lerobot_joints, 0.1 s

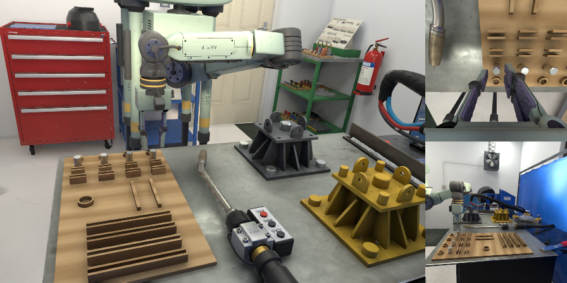R joints -43 108 75 138 67 87 -96, 491 -155 77, 0 0 -100, -1 -100 0, 33. Torso joints 592. Base. Camera 1265 -314 432, -84 36 -40, 36 93 8
{"j1.pos": -43.0, "j2.pos": 107.7, "j3.pos": 74.7, "j4.pos": 137.7, "j5.pos": 67.3, "j6.pos": 86.8, "j7.pos": -96.0, "grip.pos": 28, "t1.pos": 592.5, "forward.pos": 0.0, "left.pos": 0.0, "turn_left.pos": 0.0}

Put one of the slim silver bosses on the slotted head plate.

{"j1.pos": -42.9, "j2.pos": 107.5, "j3.pos": 75.4, "j4.pos": 138.0, "j5.pos": 67.9, "j6.pos": 86.4, "j7.pos": -96.1, "grip.pos": 28, "t1.pos": 592.4, "forward.pos": 0.1, "left.pos": 0.0, "turn_left.pos": 0.0}
